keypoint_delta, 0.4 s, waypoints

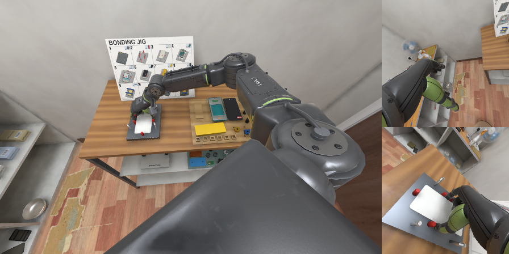R -230 547 417, -1 100 8, -100 0 -7, 50, tips 16 3 124, 15 91 125, 6 45 65, -10 42 57, -22 41 52. L -522 103 14, 0 100 0, 60 0 -80, 96, tips 15 12 123, 21 -106 124, 4 -106 125, -13 -107 122, -28 -104 102. Base. Head -37 56. Camera 581, 0 83 56, 100 0 0

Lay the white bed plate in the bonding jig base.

R500501500511499501489499499t500491500i500508500m500499503r500499503l500500503 L500500500 B500500500
